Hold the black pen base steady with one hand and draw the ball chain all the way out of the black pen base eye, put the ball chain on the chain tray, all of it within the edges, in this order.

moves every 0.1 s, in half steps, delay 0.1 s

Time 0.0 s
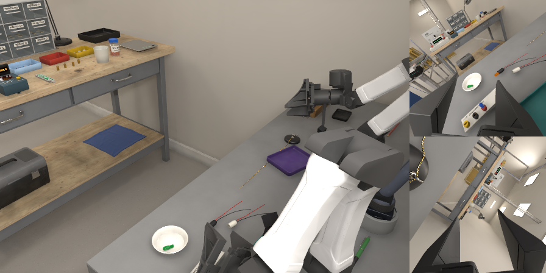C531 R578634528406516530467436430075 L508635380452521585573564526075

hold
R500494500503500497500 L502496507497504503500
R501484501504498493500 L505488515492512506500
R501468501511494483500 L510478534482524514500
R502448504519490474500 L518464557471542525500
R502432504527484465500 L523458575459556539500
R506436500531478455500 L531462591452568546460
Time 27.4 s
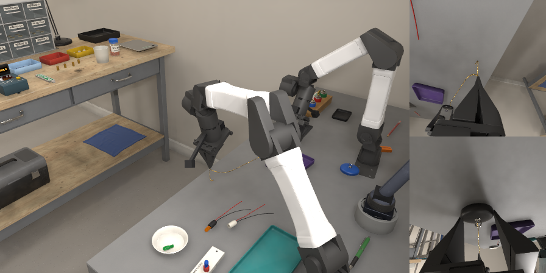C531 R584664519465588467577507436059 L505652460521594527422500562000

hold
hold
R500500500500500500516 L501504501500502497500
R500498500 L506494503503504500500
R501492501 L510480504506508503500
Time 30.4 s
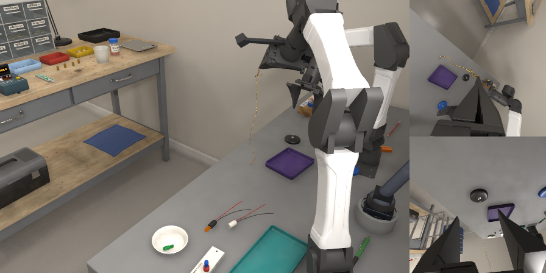C531 R595640532466588467577506436075 L541574472487572568522435573000

L610410522527530509500
L613426528526530505500
L612452535518530501500
L605488536507528501500
L595514535500524500500
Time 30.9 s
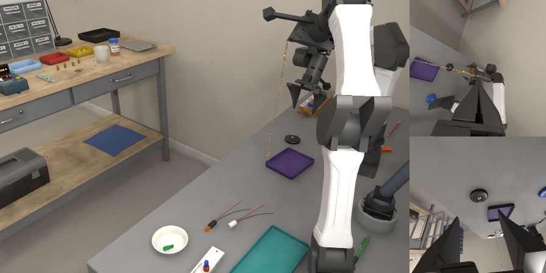C531 R595640532466588467577506436075 L559556475498556583536423553000

L586520530497522500500
L570520521497518500500
L554510512499516501500
L537504507500512500500
hold
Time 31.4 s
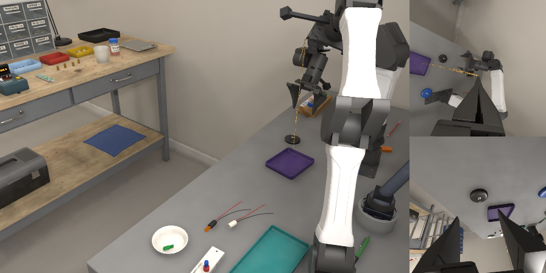C531 R595640532466588467577506436075 L572557480507555583542423548000

hold
hold
hold
hold
hold
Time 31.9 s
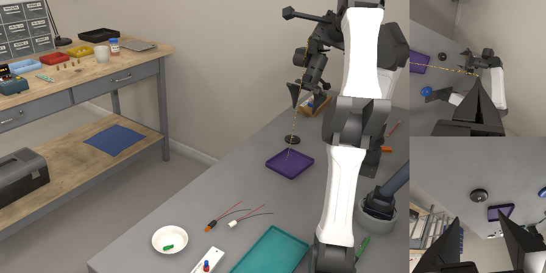C531 R595640532466588467577506436075 L574557480509555583542422547000

hold
hold
hold
hold
hold
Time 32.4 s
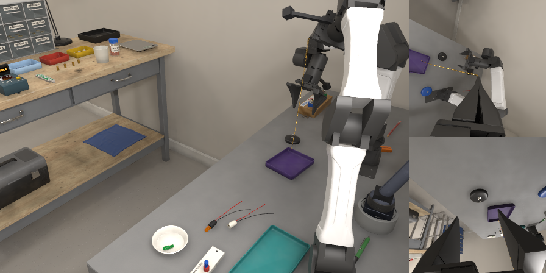C531 R595640532466588467577506436075 L574557480509555583542422547000

hold
hold
L512508508499504501500
L512514508496504502500
L510526507492504503500
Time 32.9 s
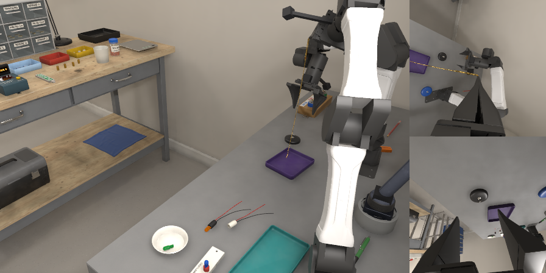C531 R595640532466588467577506436075 L574557480509555583542422547000

L510540507487504502500
L510556507480504504500
L510566504478502504500
L508564500479502502500
L508556494482500499500
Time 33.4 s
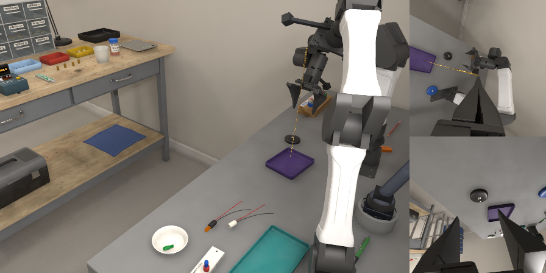C531 R595640532466588467577506436075 L574564482508562578544427553000

L507552493483498495500
L507548493484496491500
L507554495482492487500
L507570495478488483500
L504590496472484477500
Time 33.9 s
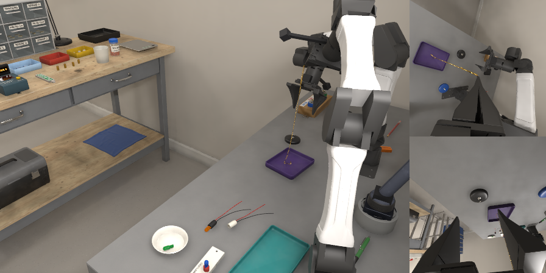C531 R595640532466588467577506436075 L575577482507572569543436563000

L504614496466480475500
L506628497463474469500
L504634498462470465500
L500634503464464462500
L502634507467462459500
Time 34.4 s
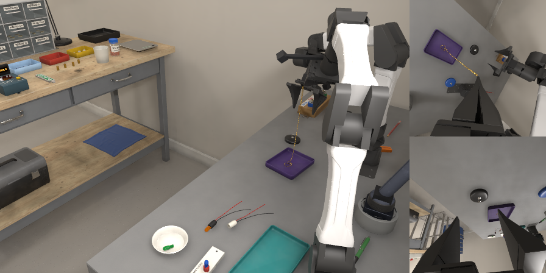C531 R595640532466588467577506436075 L575593480509583555531445577000

L503642511466460458500
L503646511467458456500
L506644511467458456500
L506642511468458455500
L509642511468458455500
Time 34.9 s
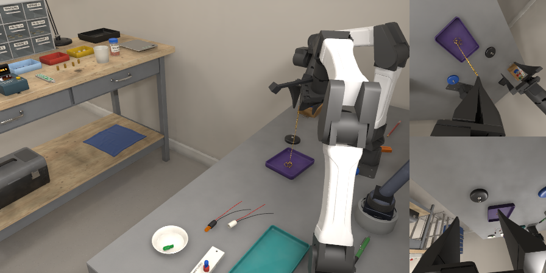C531 R595640532466588467577506436075 L575613479516590541505457590000

L509642511468460458500
L509646511468460458500
L509650511469462460500
L509650511469466463500
L509648511470470467500
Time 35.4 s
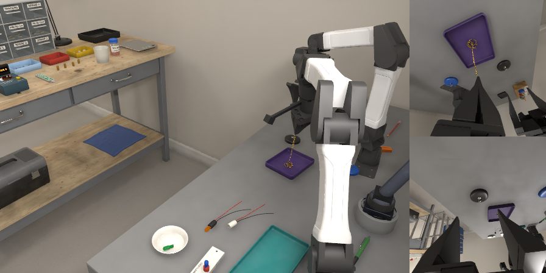C531 R595640532466588467577506436075 L575635480527592530479475595000

L509640511473476473500
L507628507476480478500
L507608504482486484500
L506584503487488488500
L504560504
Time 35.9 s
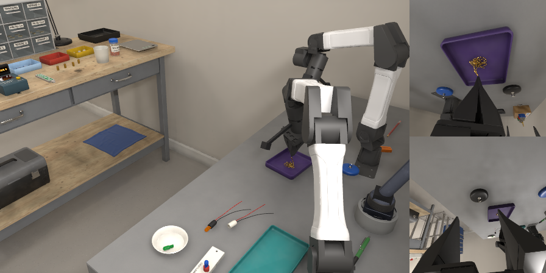C531 R595640532466588467577506436075 L575655480535591520465493593000

hold
hold
hold
hold
L499524499496498496530
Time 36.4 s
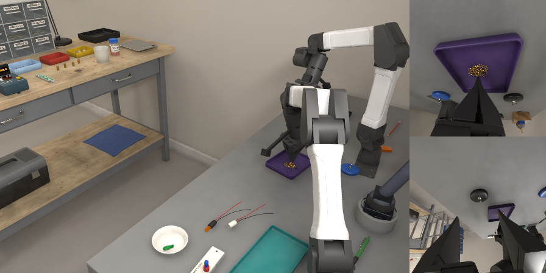C531 R595640532465588467577507436075 L576660481537591520463495593000

hold
hold
L497524497
L497522497
L497512497497496497500
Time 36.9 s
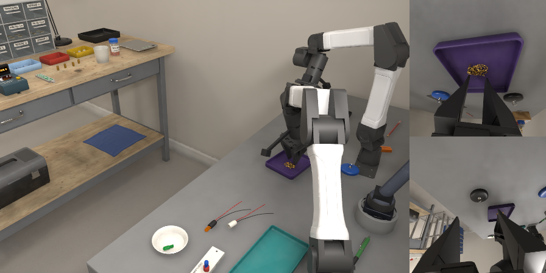C531 R595640532465588467577507436075 L576660481537591520463495593030

L497496497498492496500
L497468494501488496500
L497436492505484494500
L496402483510482495500
L495368473514482497500
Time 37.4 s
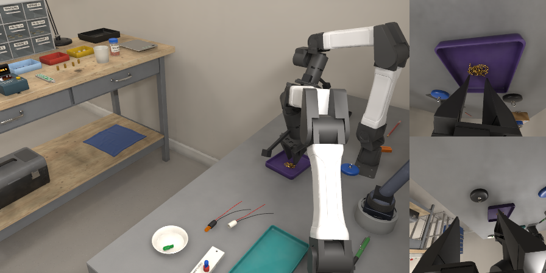C531 R595640532465588467577507436075 L576659481537590520460496592030

L493350464515484498500
L491354454514486499500
L488386448507488501500
L488424448
L488460454
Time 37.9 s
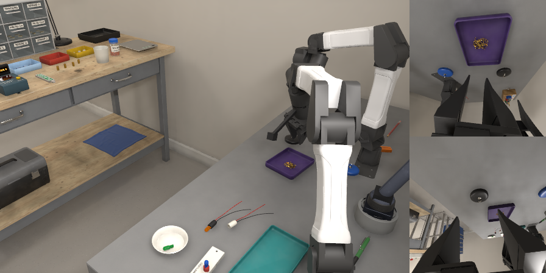C531 R595640532465588467577507436075 L576636478538587533454486588030

L490484464
hold
hold
hold
hold
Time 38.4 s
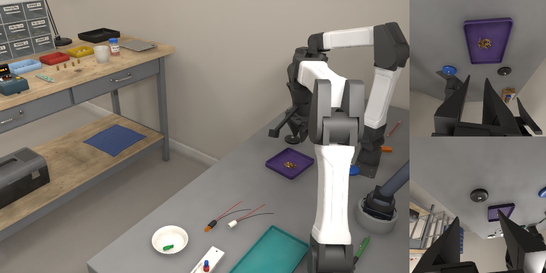C531 R595640532465588467577507436075 L576634475537587531453488588030

hold
L494494486499496501500
hold
hold
hold
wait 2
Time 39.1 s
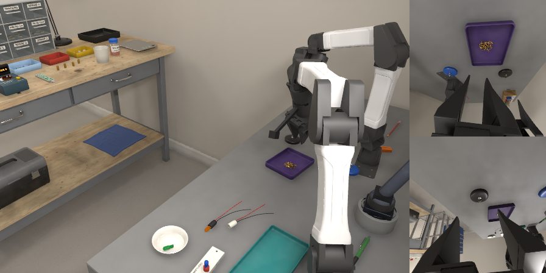C531 R595640532465588468577507436075 L576635474537588530453490588030

hold
hold
hold
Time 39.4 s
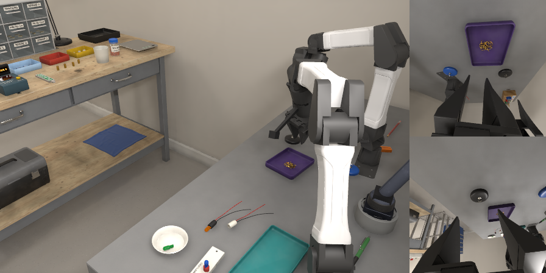C531 R595640532465588468577507436075 L576635474537588530453490587030

hold
hold
hold
hold
hold
hold
hold
hold
hold
hold
hold
hold
hold
hold
hold
hold
hold
hold
hold
hold
hold
hold
hold
hold
hold
hold
L493486493
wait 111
done
